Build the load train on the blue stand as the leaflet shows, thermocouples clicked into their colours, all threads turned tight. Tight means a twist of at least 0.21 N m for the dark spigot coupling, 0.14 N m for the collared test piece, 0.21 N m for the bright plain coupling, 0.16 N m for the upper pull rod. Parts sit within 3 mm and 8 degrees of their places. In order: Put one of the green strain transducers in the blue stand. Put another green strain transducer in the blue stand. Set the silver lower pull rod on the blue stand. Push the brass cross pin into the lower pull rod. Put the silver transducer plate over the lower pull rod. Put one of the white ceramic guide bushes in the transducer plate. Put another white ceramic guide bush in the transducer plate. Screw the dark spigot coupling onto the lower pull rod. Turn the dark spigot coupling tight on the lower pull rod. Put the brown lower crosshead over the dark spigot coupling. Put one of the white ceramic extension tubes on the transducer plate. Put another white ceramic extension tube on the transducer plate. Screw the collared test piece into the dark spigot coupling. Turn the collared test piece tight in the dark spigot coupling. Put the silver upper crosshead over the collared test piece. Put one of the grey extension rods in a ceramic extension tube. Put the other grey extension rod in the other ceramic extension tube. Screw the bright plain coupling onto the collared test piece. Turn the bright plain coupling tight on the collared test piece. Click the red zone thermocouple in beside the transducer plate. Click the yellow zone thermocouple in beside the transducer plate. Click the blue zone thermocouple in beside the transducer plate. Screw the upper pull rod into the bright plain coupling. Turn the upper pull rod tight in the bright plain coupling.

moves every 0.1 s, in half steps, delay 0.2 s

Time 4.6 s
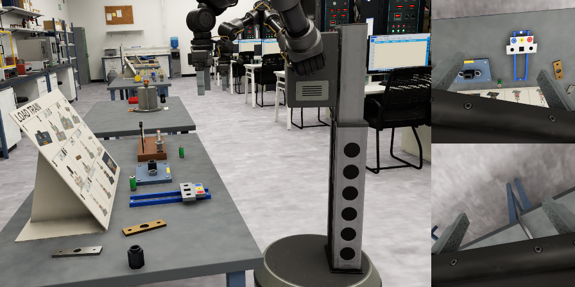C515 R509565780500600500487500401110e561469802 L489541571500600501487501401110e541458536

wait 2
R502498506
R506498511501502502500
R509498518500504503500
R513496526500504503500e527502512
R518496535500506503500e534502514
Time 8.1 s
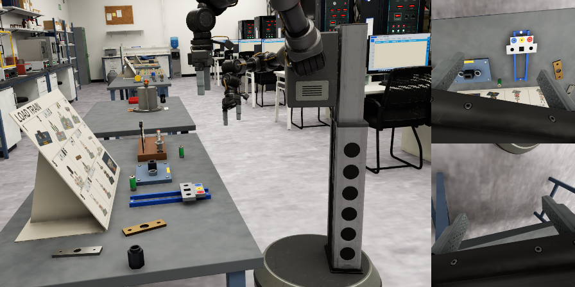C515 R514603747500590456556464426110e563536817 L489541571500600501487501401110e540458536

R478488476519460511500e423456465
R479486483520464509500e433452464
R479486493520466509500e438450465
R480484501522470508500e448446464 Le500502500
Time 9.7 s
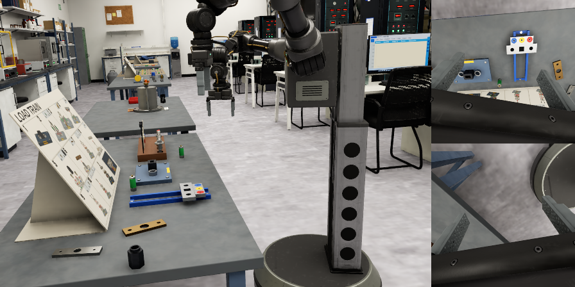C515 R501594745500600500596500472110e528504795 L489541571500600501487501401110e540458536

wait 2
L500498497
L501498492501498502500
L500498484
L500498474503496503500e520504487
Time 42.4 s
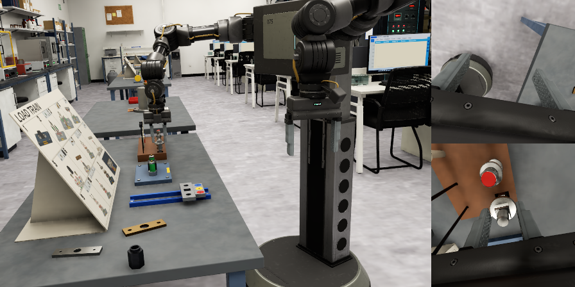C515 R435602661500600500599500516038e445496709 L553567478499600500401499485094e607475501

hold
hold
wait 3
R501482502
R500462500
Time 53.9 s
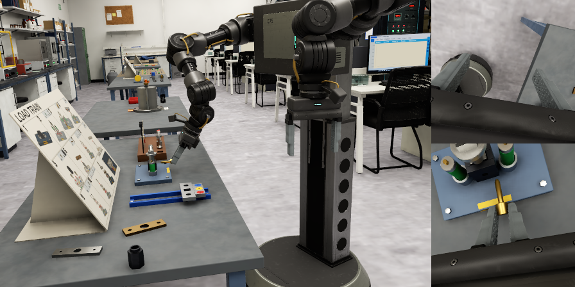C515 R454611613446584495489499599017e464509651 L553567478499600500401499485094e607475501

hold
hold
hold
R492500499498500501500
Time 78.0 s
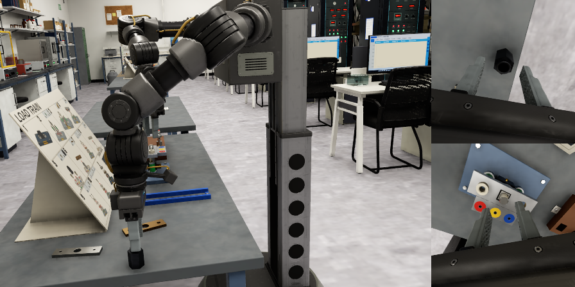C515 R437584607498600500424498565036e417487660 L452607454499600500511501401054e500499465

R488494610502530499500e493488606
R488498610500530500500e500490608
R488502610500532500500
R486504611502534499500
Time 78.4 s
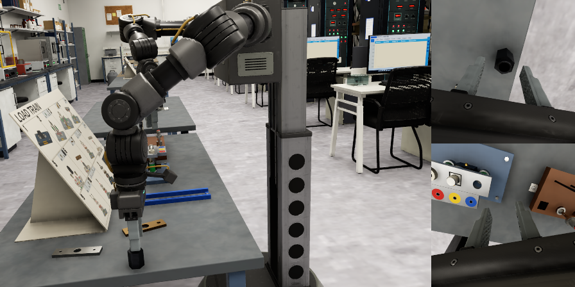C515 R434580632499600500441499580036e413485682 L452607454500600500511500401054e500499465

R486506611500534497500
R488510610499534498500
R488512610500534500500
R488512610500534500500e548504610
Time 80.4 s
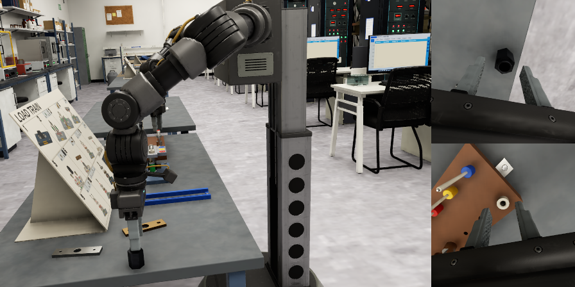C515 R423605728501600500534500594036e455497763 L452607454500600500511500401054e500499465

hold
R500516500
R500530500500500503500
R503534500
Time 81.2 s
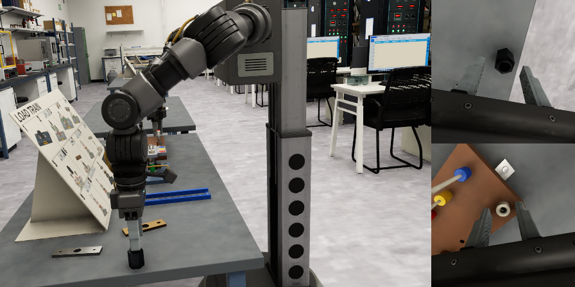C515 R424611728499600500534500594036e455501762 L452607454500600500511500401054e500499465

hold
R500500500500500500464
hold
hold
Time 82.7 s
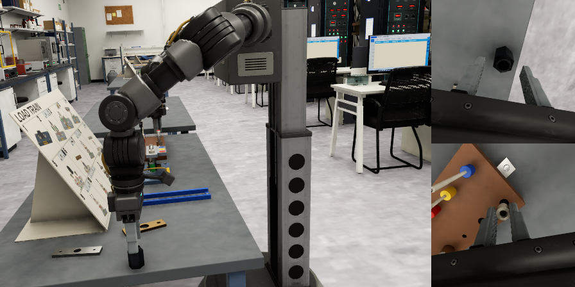C515 R424606726499600500532501595019e456499763 L451609453500600500511500401054e498501466

R510448394502466499500e430474448 L499524498
R511456389502464499500 L499514498500502500460
R512462388500462500500 L500506500500500500460
R512466388500460500500 L501502502500500500460
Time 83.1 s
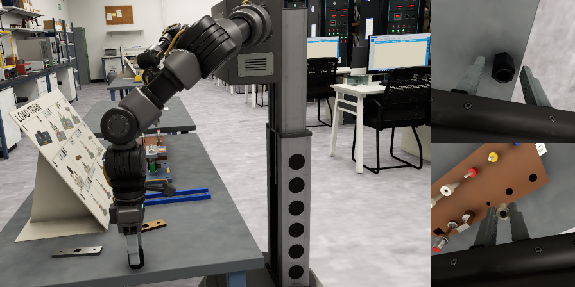C515 R425592708499600500512500599019e447494757 L451615453500600500511500401054e495505467

R512470388500460500500 L500500500500500500461
R514474386500458500500e426480392
R513478385500458500500
R513480385500458500500e440472371
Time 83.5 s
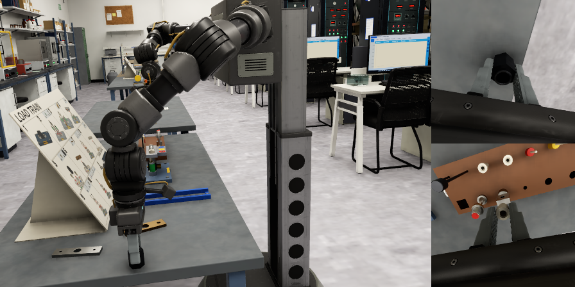C515 R428585685499600501483499599019e431491739 L451616453500600500510500401030e495505468

R511484383500458500500e449466366
R513488385500460500500e462474366
R514492383500462500500e473488370
R513496385498462501500e482494379
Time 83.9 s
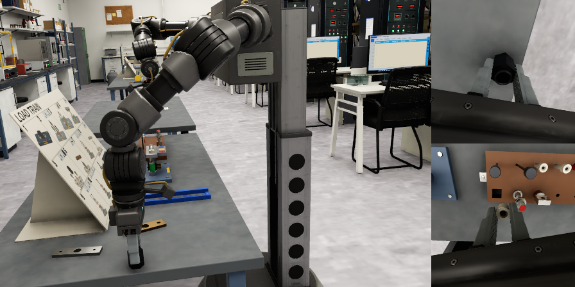C515 R430580661498600501454499589019e418485713 L451616453500600500510500401030e495505468

R513502385498464501500e490504379
R512512388500466500500e497512384
R511522396500470500500
R510532410498476501500
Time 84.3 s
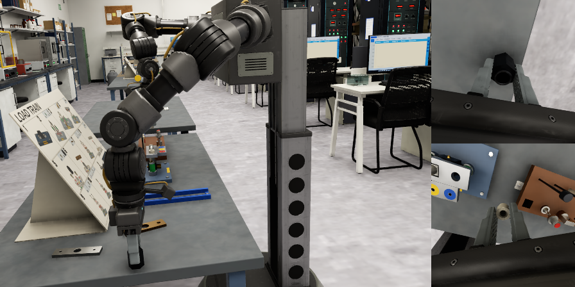C515 R432580640498600500434498575019e414483687 L451616453500600500510500401030e495505468

R507540438498482501500
R504542466498488501500
R500528487498494501500
hold
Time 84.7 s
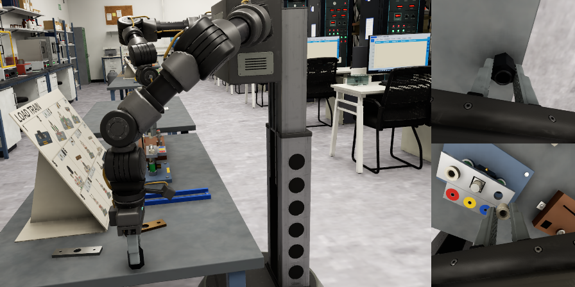C515 R435586618498600500420498560019e415489667 L451616453500600500510500401030e495505468

hold
hold
hold
hold
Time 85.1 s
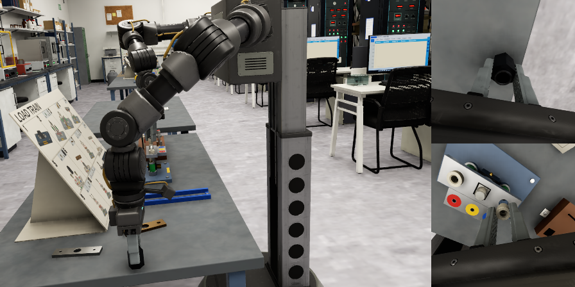C515 R435590616497600500418498557019e415492666 L451616453500600500510500401030e495505468

R500498503
hold
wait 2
R500510500
R500518500500500497500
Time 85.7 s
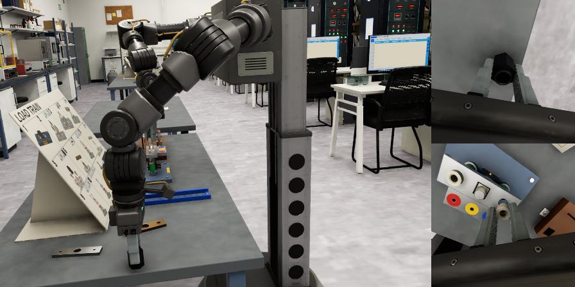C515 R435589617497600500418498558019e415492666 L451616453500600500510500401030e495505468

R500520500
R500516500500500500500
R500514500
R500510500
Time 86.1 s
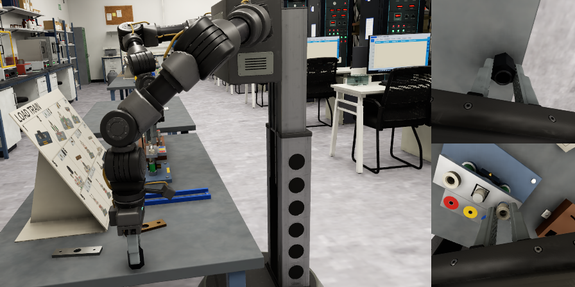C515 R435593616499600500418499558019e415494666 L451616453500600500510500401030e495505468

R500510500
R500510500
R500508500
hold
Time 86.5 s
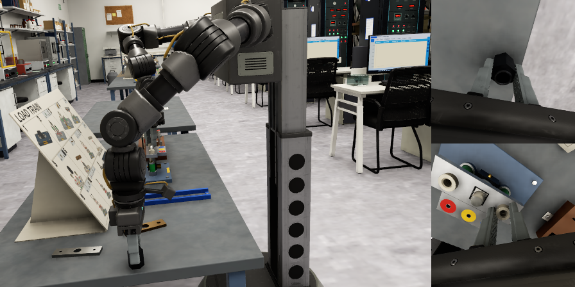C515 R435595616498600500418498557019e415496665 L451616453500600500510500401030e495505468

hold
R500500500500500500511 L501484504
L500468513500502500500
L496460539500504500500
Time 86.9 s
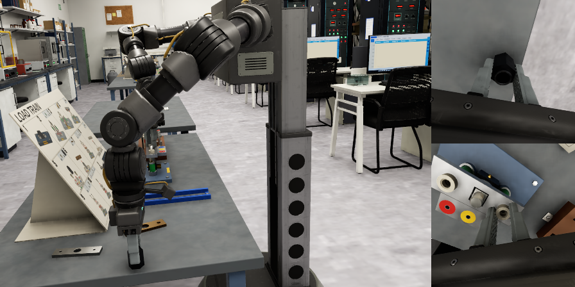C515 R434596616498600500418498557019e415497665 L451616453500600500510500401030e495505468

R501500502 L492460573500506500500
L491460597500510500500
L490464608500512500500
L488468612501514502500e483484504
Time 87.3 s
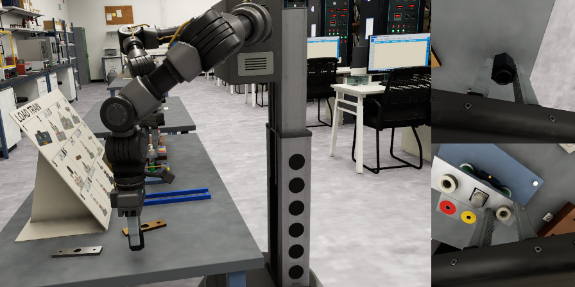C515 R435596616498600500418498557030e415497665 L450608463500600500507500400030e498501466

R501498502 L489470614502514499500
R501482504500502500500 L489470614502514499500
R503464513500506500500 L489472611500514500500
R510460538500516500500 L491474613500516500500e448494521
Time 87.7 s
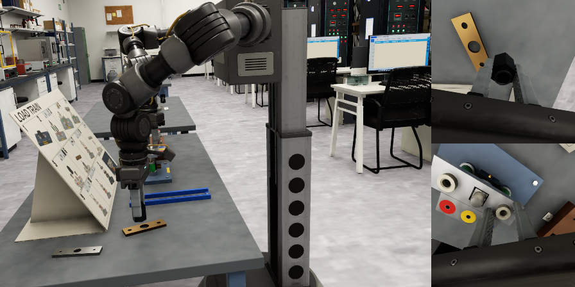C515 R435595616498600500418498558030e415497665 L448602486500600499497499400030e495498467

R517464566500528500500 L490474616500518500500e434490530
R516472590499540498500 L489474614502518499500e428492538
R510474602499548498500 L486474614500518500500e426494542
R504480607500552497500 L487474615500518500500e419494552
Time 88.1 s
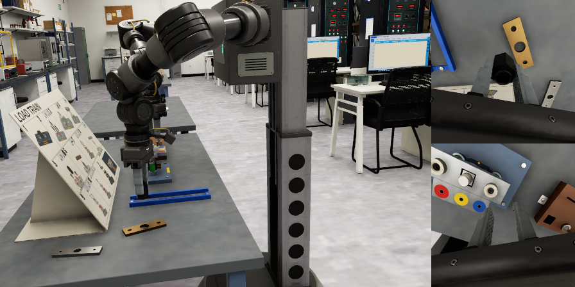C515 R437588626498600500428498569030e414492672 L446597510499600499485499401030e484496471

R497484605502556499500 L490476616500518500500e415492560
R489488604502560499500 L491478613500518500500e415496570
R480488603502562499500 L489478611501518502500e419490575
R472492602500562497500 L489478614501518502500
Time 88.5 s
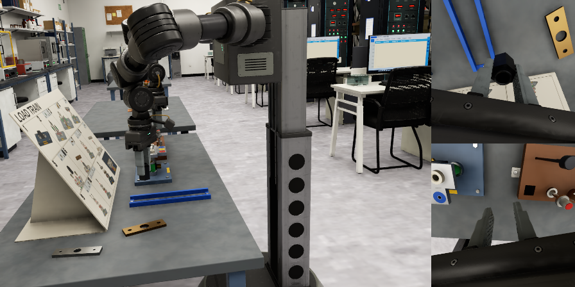C515 R437584647498600500459499591030e414489693 L444592533499600499473499404030e468495482

R462498600499562498500 L487478615500516500500
R454504596500562500500e543496611 L487478615502516499500
R449508593500560500500e546498596 L489480614500516500500e431478606
R442514585500556500500e544502580 L489482611500516500500e440468617
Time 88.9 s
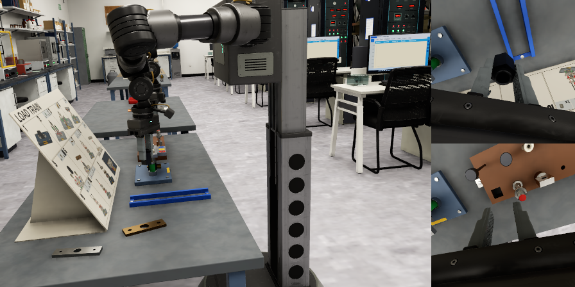C515 R431582668500600500503500600030e420487719 L441588557499600499461499408030e451494500

R437522579500552500500 L489482611500516500500e450474620
R440532566500544500500 L487484615501514502500e461484614
R449542551500536500500 L489486614501512502500e469490612
R464544532501526502500 L488490607501512502500e476492601
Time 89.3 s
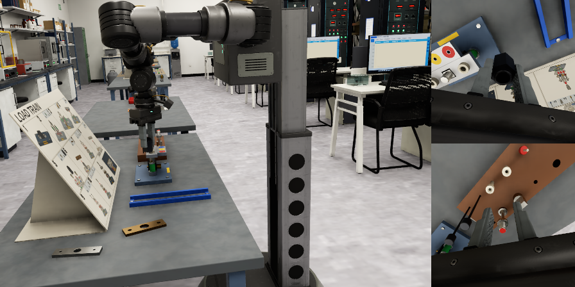C515 R419586686500600500542500591030e429487737 L439584581499600499451499413030e438489523

R480540513501518502500 L491494592500510500500
R494524502 L494502572500508500500
L496508552
L497506528501502502500
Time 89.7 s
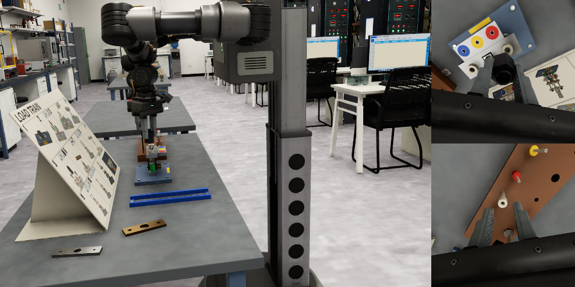C515 R412595692500600500557500582030e431492739 L437582602498600499444499417030e433487545

L499502508
hold
hold
R500500500
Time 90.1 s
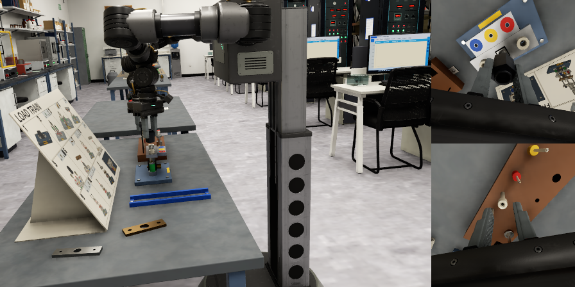C515 R412595692500600500557500582030e431493739 L437584607498600500443499418030e433489552

L502504499
L503512500502500499500
L502518499
L500516500
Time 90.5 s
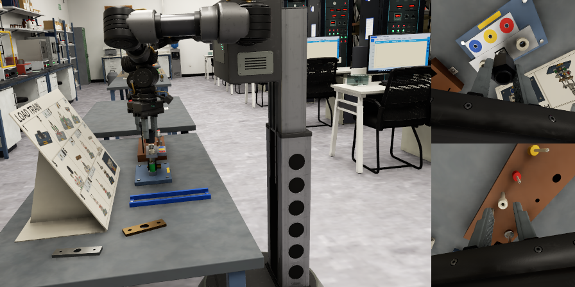C515 R412595692500600500557500582030e431493739 L437585607498600500443499418030e433489552

L498514501
L500512500
L502512499
L502510499
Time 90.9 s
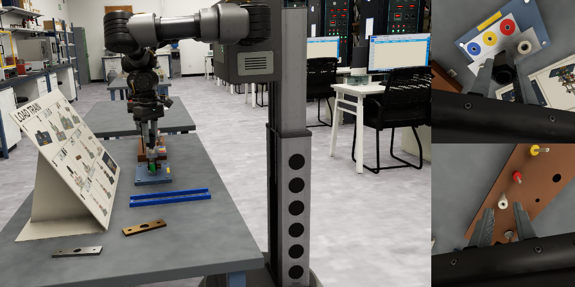C515 R412595692500600500557500582030e431493739 L437588607498600501443500418030e433493552

L500508500
hold
hold
hold
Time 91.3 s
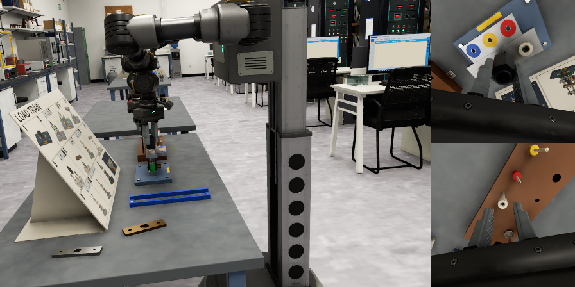C515 R412595692500600500557500582030e431493739 L437589607498600500443499418030e433494552

L500504500500550500500
L502502499499600498500e498480507
L502500499499624498500
L502500499497624500500e500474513
L502500499497624500500
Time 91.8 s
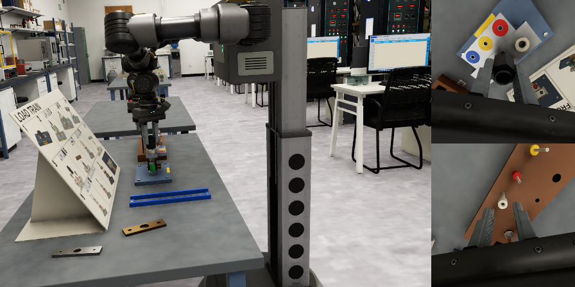C515 R412595692500600500557500582030e431493739 L437589607499600500419499441030e433492553

L502500499497626500500e501472517
L502500499497626500500
L502500499497626500500
R500500500 L502500499497624500500e503472516
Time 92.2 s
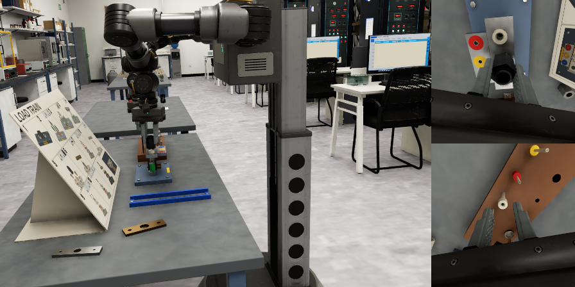C515 R412595692500600500557500582030e431493739 L437590607498600500403498526030e433487555

L502500499497626500500
L502500499497624500500
L502500499497624500500e500498500
L502500499497624500500
